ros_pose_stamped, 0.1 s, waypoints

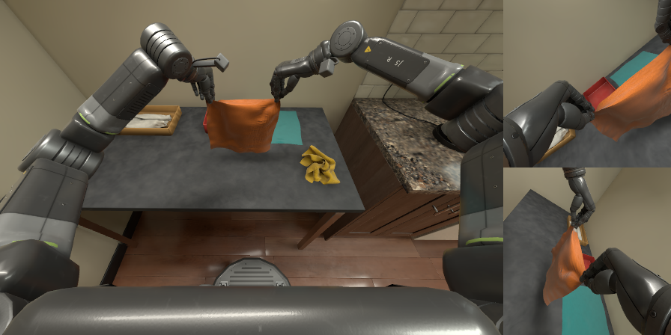R 581 -85 293, 10 22 -97, 41 88 24, 0, tips 8 47 122, 21 46 124, 1 54 127, -13 47 122, -28 49 109. L 584 136 292, 17 -2 -98, -98 11 -17, 0, tips 16 -39 124, 22 -50 126, 4 -47 125, -13 -47 122, -28 -49 109. Base. Head 0 53. Camera 70 0 594, 60 0 -80, 0 -100 0
right_pose: {position: {x: 0.5814, y: -0.0847, z: 0.2930}, orientation: {x: 0.217, y: 0.969, z: 0.117, w: 0.026}}
right_gripper: {position: 0.0000}
right_thumb: {thumb_x: 0.0080, thumb_y: 0.0470, thumb_z: 0.1225}
right_index: {index_x: 0.0208, index_y: 0.0459, index_z: 0.1241}
right_middle: {middle_x: 0.0005, middle_y: 0.0538, middle_z: 0.1274}
right_ring: {ring_x: -0.0126, ring_y: 0.0473, ring_z: 0.1217}
right_little: {little_x: -0.0276, little_y: 0.0493, little_z: 0.1087}
left_pose: {position: {x: 0.5839, y: 0.1359, z: 0.2924}, orientation: {x: -0.665, y: 0.741, z: -0.065, w: 0.059}}
left_gripper: {position: 0.0000}
left_thumb: {thumb_x: 0.0157, thumb_y: -0.0391, thumb_z: 0.1243}
left_index: {index_x: 0.0216, index_y: -0.0504, index_z: 0.1257}
left_middle: {middle_x: 0.0036, middle_y: -0.0468, middle_z: 0.1246}
left_ring: {ring_x: -0.0126, ring_y: -0.0472, ring_z: 0.1219}
left_little: {little_x: -0.0276, little_y: -0.0490, little_z: 0.1092}
base: {forward: 0.0000, left: 0.0000, turn_left: 0.000}
head: {pan: 0.000, tilt: 0.918}

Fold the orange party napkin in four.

right_pose: {position: {x: 0.5813, y: -0.0855, z: 0.2928}, orientation: {x: 0.218, y: 0.968, z: 0.118, w: 0.027}}
right_gripper: {position: 0.0004}
right_thumb: {thumb_x: 0.0198, thumb_y: 0.0778, thumb_z: 0.1047}
right_index: {index_x: 0.0186, index_y: 0.0292, index_z: 0.1150}
right_middle: {middle_x: 0.0051, middle_y: 0.0391, middle_z: 0.1195}
right_ring: {ring_x: -0.0126, ring_y: 0.0478, ring_z: 0.1217}
right_little: {little_x: -0.0275, little_y: 0.0505, little_z: 0.1096}
left_pose: {position: {x: 0.5835, y: 0.1369, z: 0.2911}, orientation: {x: -0.665, y: 0.741, z: -0.064, w: 0.059}}
left_thumb: {thumb_x: 0.0193, thumb_y: -0.0739, thumb_z: 0.1058}
left_index: {index_x: 0.0187, index_y: -0.0301, index_z: 0.1157}
left_middle: {middle_x: 0.0050, middle_y: -0.0382, middle_z: 0.1196}
left_ring: {ring_x: -0.0126, ring_y: -0.0480, ring_z: 0.1216}
left_little: {little_x: -0.0275, little_y: -0.0501, little_z: 0.1091}
base: {forward: 0.0009, left: 0.0000, turn_left: 0.000}
